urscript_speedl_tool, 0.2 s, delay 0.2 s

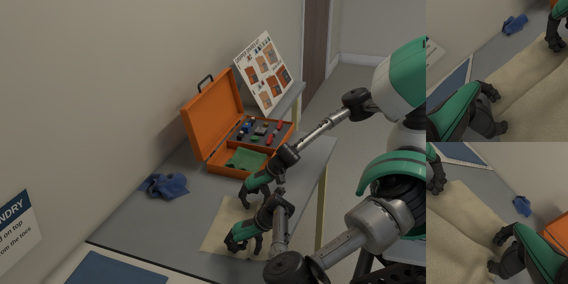R 79 1021 1285, 0 100 0, -99 0 17, 39, tips 15 20 124, 24 73 126, 6 74 125, -10 41 66, -21 39 59. L 33 1023 1075, 0 100 1, 95 1 -30, 49, tips 15 -15 124, 24 -78 125, 6 -79 125, -10 -41 66, -21 -39 60. Base. Camera 1838, -3 51 86, 100 6 0

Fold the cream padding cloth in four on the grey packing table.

speedl(in_tool([0.000, 0.000, 0.013, 0.00, 0.00, 0.00]), a=5) # right
rq_move(151) # right
set_thumb([0.000, 0.000, 0.000]) # right
set_index([0.000, 0.000, 0.000]) # right
set_middle([0.000, 0.000, 0.000]) # right
set_ring([0.000, 0.000, 0.000]) # right
set_little([0.000, 0.000, 0.000]) # right
speedl(in_tool([0.000, -0.001, 0.003, 0.00, 0.00, 0.00]), a=5) # left
rq_move(124) # left
set_thumb([0.000, 0.000, 0.000]) # left
set_index([0.000, 0.000, 0.000]) # left
set_middle([0.000, 0.000, 0.000]) # left
set_ring([0.000, 0.000, 0.000]) # left
set_little([0.000, 0.000, 0.000]) # left
set_base([0.000, 0.000, 0.00])
